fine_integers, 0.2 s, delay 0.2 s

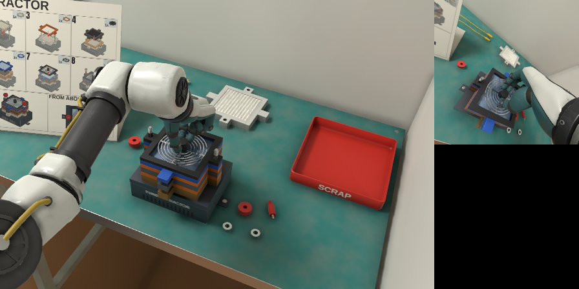R 451 -452 136, 0 0 -100, 100 -1 0, 22, tips 15 29 125, 24 66 125, 7 65 125, -10 40 66, -22 39 59. Base. Camera -125 -735 733, 68 25 -69, 39 -92 6
45106,-45247,13563,-22276,-22124,14,2159,1502,2873,12469,2371,6552,12528,660,6513,12529,-1014,4037,6592,-2157,3883,5935,0,0,0

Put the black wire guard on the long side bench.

45158,-45222,13323,-22290,-22140,7,118,1508,3068,12383,2374,5809,12534,561,6331,12544,-1021,4036,6616,-2129,3886,5948,-3,-10,0
